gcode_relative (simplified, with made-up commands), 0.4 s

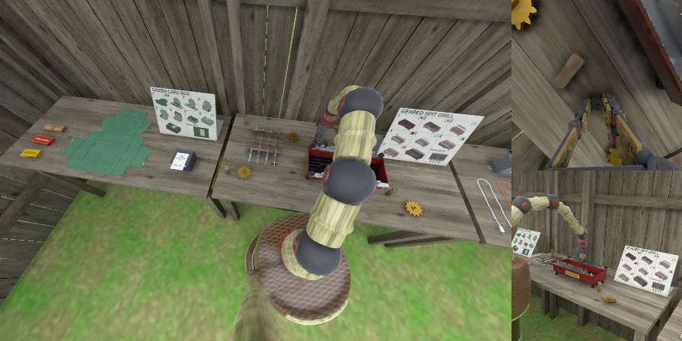R 643 -342 27, 0 0 -100, -61 79 0, 25. Base. Camera 43 175 922, 46 -9 -88, -18 -98 0

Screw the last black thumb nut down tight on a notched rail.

G91 G1 X0.6 Y0.3 Z5.8 A0.0 B0.0 C0.0 S0.3
